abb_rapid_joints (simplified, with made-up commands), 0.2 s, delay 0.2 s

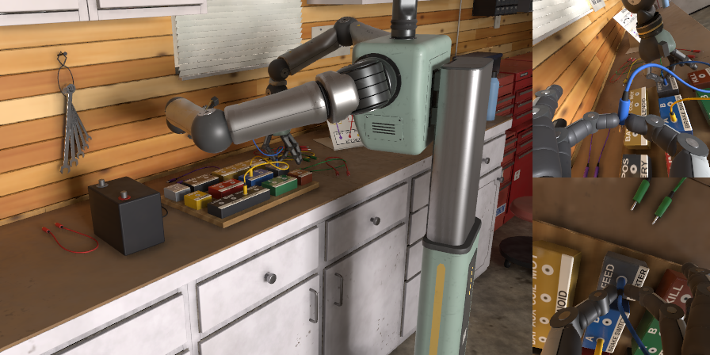R joints 106 34 -123 99 -64 9 -35, 541 -208 89, 1 1 -100, -99 -14 -1, 5, tips 0 -13 144, 23 78 145, 0 10 145, -23 88 141. L joints 71 40 -76 83 -34 33 115, 639 0 235, 9 -94 -32, -85 9 -51, 5, tips 0 13 129, 23 -77 146, 0 -10 131, -23 -77 146. Torso joints 829. Base. Camera -343 1382 658, 48 -81 -33, -87 -50 -2
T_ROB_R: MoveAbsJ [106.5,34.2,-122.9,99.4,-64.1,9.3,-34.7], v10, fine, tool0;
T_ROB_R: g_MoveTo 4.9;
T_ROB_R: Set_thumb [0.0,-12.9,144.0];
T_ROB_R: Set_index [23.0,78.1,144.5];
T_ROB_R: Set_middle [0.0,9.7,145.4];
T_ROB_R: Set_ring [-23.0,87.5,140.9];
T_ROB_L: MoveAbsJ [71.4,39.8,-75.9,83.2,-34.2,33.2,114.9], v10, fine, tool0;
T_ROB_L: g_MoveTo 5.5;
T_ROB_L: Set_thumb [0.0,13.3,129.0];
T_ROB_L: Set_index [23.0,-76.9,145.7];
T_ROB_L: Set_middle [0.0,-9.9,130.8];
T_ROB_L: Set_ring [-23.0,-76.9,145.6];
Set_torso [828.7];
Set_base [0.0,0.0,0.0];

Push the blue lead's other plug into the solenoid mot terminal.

T_ROB_R: MoveAbsJ [106.6,34.3,-122.8,99.7,-64.4,9.4,-34.6], v10, fine, tool0;
T_ROB_R: g_MoveTo 6.7;
T_ROB_R: Set_thumb [0.0,-14.0,144.1];
T_ROB_R: Set_index [23.0,78.5,144.3];
T_ROB_R: Set_middle [0.0,10.9,145.6];
T_ROB_R: Set_ring [-23.0,87.7,140.8];
T_ROB_L: MoveAbsJ [71.4,39.8,-75.8,83.3,-34.2,33.2,115.0], v10, fine, tool0;
T_ROB_L: g_MoveTo 0.0;
T_ROB_L: Set_thumb [0.0,8.8,126.8];
T_ROB_L: Set_index [23.0,-76.8,145.8];
T_ROB_L: Set_middle [0.0,-2.3,126.6];
T_ROB_L: Set_ring [-23.0,-76.8,145.7];
